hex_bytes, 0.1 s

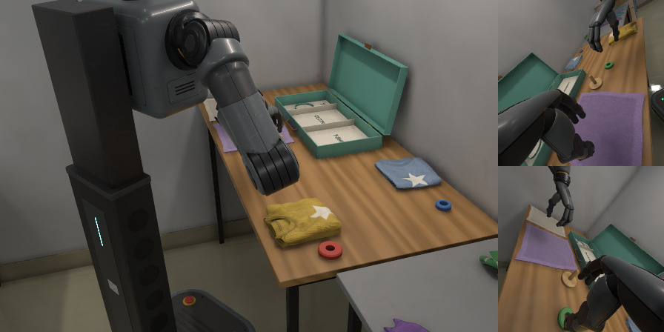R 16 600 1270, 8 98 16, 40 -18 90, 69, tips 17 4 124, 27 89 125, 6 90 125, -16 89 121. L -77 599 1579, 0 100 0, -87 0 49, 44, tips 17 -17 123, 26 -77 125, 6 -77 125, -15 -77 121. Base. Camera 725, -3 48 88, 100 5 0

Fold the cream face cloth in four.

8008008008008008004788008008008008008008008008008008008008008008008008008008A08008008008008008008008008008008008008008008C2
